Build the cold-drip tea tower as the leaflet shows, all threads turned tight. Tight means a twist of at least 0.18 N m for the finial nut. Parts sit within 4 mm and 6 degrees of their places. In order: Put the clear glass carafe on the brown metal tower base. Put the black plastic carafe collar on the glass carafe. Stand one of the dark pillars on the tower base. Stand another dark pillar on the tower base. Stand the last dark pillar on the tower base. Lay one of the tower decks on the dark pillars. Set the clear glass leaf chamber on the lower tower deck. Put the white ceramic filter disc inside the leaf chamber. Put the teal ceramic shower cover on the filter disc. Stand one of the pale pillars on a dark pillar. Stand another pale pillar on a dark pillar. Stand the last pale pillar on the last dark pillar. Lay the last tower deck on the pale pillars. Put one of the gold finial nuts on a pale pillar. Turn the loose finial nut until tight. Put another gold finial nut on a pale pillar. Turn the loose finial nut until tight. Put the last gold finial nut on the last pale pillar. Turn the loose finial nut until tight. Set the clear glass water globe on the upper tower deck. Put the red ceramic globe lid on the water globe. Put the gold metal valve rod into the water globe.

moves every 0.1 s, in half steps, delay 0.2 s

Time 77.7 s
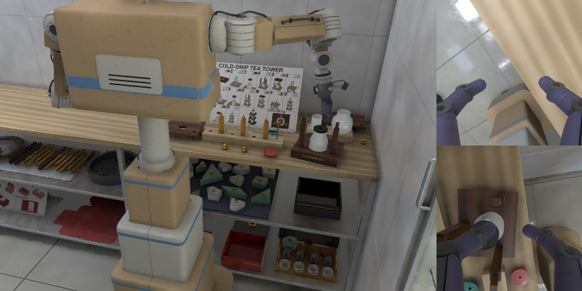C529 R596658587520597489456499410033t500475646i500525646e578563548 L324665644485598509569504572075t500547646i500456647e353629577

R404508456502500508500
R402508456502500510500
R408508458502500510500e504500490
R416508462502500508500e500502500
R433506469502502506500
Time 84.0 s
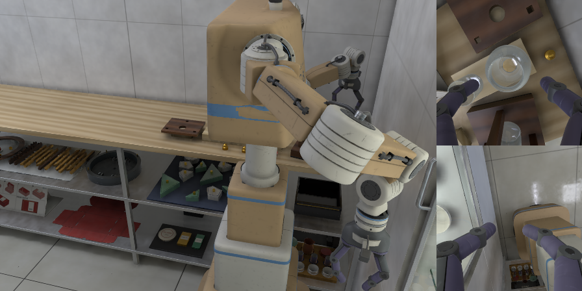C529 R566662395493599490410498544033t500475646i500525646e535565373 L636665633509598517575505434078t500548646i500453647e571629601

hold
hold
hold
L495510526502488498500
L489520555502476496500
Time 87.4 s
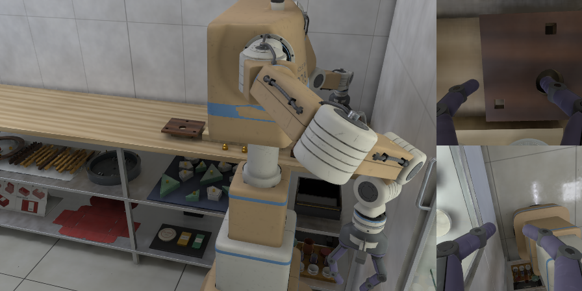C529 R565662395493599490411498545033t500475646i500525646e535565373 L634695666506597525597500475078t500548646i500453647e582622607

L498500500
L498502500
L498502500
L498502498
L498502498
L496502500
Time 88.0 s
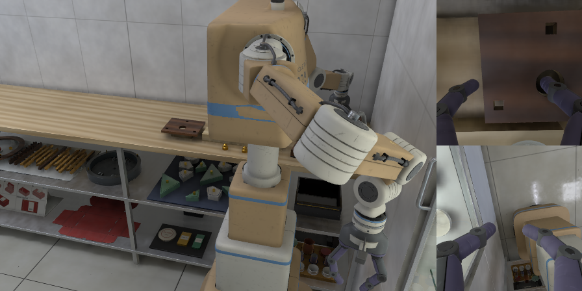C529 R565662395493599490411498545033t500475646i500525646e535565373 L634695666506597525597500475078t500548646i500453647e582622607

L498498500
Lt500500501
Lt500499501
hold
hold
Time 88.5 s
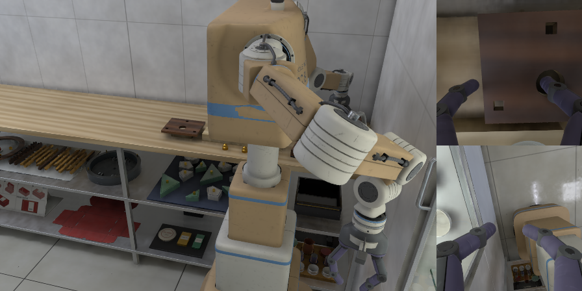C529 R565662394493599490411498545033t500475646i500525646e535565373 L634695666507597525597500475078t500548646i500453647e582622607

hold
Lt500498500i500502500
Lt500496500i500505500
hold
Lt500496500i500505500
Lt500496500i500505500
Li500505500
Lt500496500i500501500
L498498498500502500500t500495500i500499500
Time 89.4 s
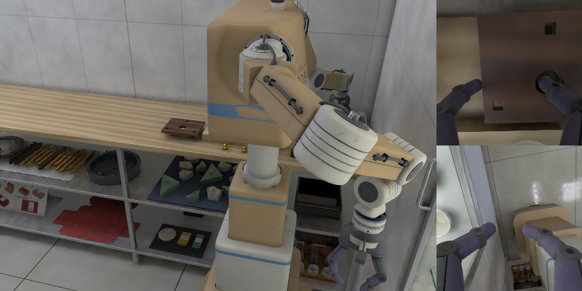C529 R565662394493599490411498545033t500475646i500525646e535565373 L634695666507597525597500475070t500545646i500459647e582622607

hold
Lt500495500
Lt500491499i500514498
Lt500479496i500533492
Lt500468491i500548482
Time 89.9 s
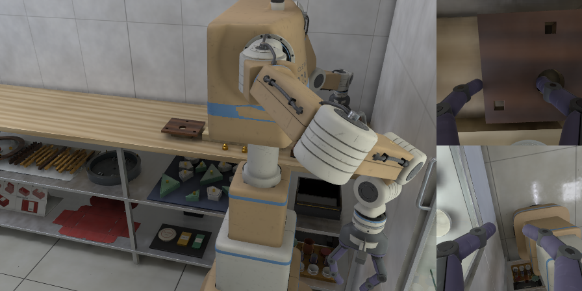C529 R565662395493599490411498545033t500475646i500525646e535565373 L634695666507597525597500475065t500540646i500459647e582622607

L498490502t500466490i500547482
L498478500t500464489i500548481
L498470500
L498470500i500549481
L498478500
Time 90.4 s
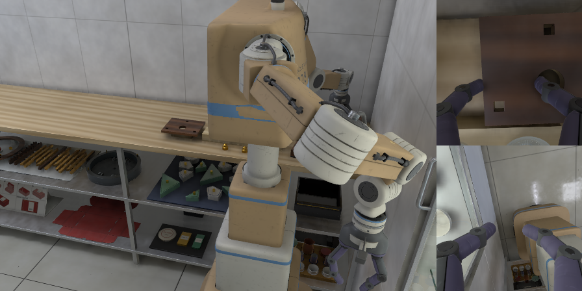C529 R565662395493599490411498545033t500475646i500525646e535565373 L634692666507597525597500474061t500539646i500462646e581623607

hold
hold
hold
hold
hold
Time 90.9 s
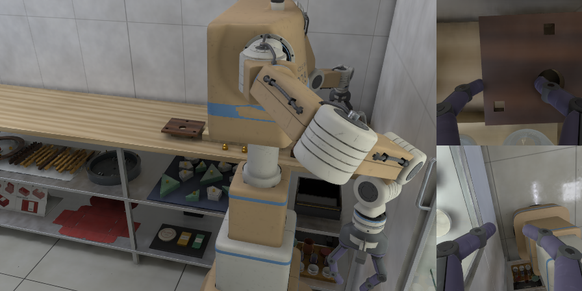C529 R565662395493599490411498545033t500475646i500525646e535565373 L634690666506597525597500474061t500539646i500462646e581623607

L498494500
hold
hold
hold
L496470500
L494444498
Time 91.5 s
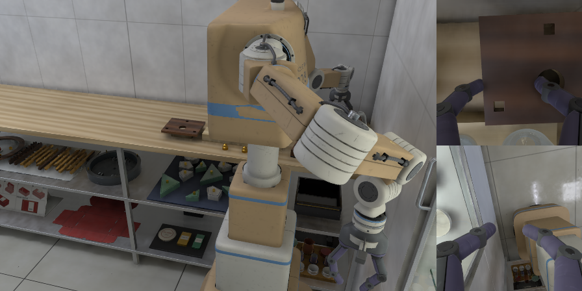C529 R565662395493599490411498545033t500475646i500525646e535565373 L634690666506597525597500474061t500539646i500462646e581623607

L492426496
L492422496
L494418498
L494420498
L494434498
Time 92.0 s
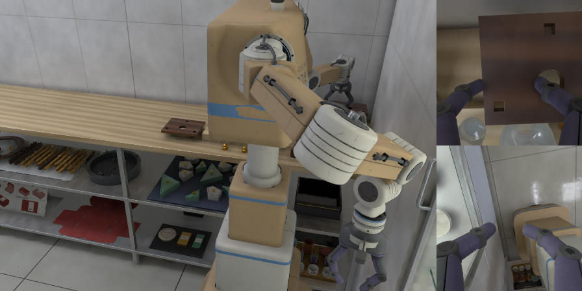C529 R565662395493599490411498545033t500475646i500525646e535565373 L633675665507596525597500474061t500539646i500462646e577623610

L494450498
L496472498
L498486500
hold
hold
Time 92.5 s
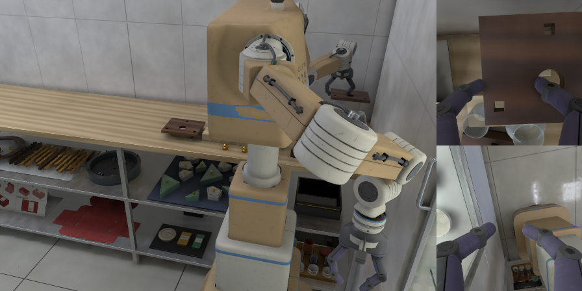C529 R565662395493599490411498545033t500475646i500525646e535565373 L632662665507597525597500474061t500539646i500462646e575622613

L478492495500506498500
L455486490500512498500
L437482489502518498500
L435482487502520498500
L445484489502516498500
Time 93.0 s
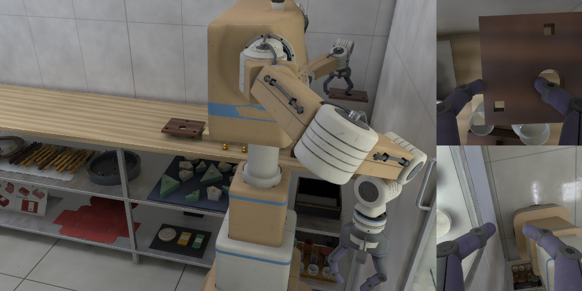C529 R565662395493599490411498545033t500475646i500525646e535565373 L627661664509596525595499469061t500539646i500462646e569625612

L462488492502510500500
L480492497
L494496498500502500500
hold
hold
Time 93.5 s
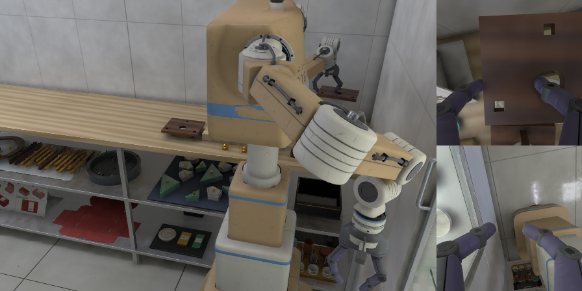C529 R565662395493599490411498545033t500475646i500525646e535565373 L617658662512596526591499459061t500539646i500462646e562628609

hold
R498490500e496502500 L496488500e504492498
R498476500e492498498 L498474500e502478500
R498462500e490488500 L498460500e500462504
R498450498e492478500 L498450500e500454508
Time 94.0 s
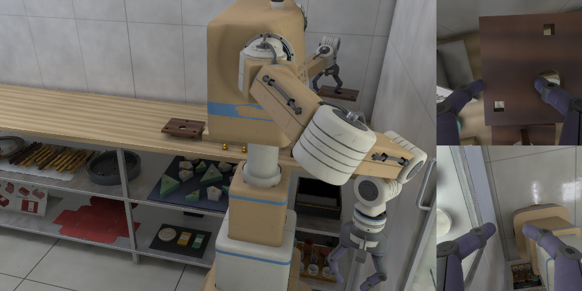C529 R565660395493599490411498545033t500475646i500525646e534565373 L617656662512596525591499459061t500539646i500462646e562626609

R498444500e492472500 L498442500e501450512
R498446500e494470500 L498444500e500452510
R496452500e496470500 L498452500e500454506
R498458500e498470502 L498456500e500456502
R498458500e498470502 L498456500e500456502
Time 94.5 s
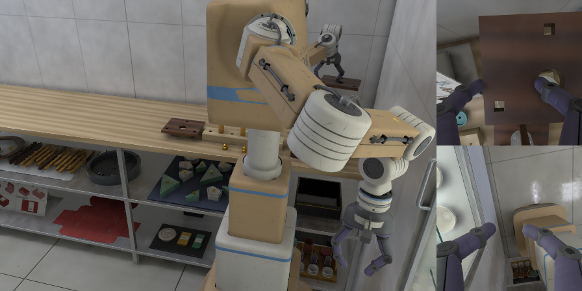C529 R565647395493599490411498545033t500475646i500525646e532558373 L617643662512596525591499459061t500539646i500462646e561614611

R498456500e498468502 L498454500e500456502
R498454500e498464500 L498454500e500456504
R498458500e502462502 L496456498e500458502
R498464500e502462502 L496462498e500458500
R498476500e502470502 L498474500e502464496
